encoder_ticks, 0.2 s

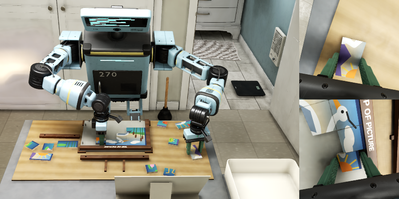R joints 121 21 -105 96 -86 77 -16, 493 -66 34, 0 -1 -100, 100 0 0, 52. L joints 108 53 -89 83 86 -85 -137, 562 366 22, -1 0 -100, 21 -98 0, 47. Torso joints 417. Base. Camera 1920 44 1173, -84 6 -54, 5 100 4
3427,2284,848,3140,1068,2918,1865,52,3278,2645,1037,2996,3030,1083,490,47,417,0,0,2048

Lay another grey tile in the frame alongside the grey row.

3428,2285,848,3143,1065,2918,1868,62,3278,2646,1037,2997,3030,1082,491,43,417,0,0,2048
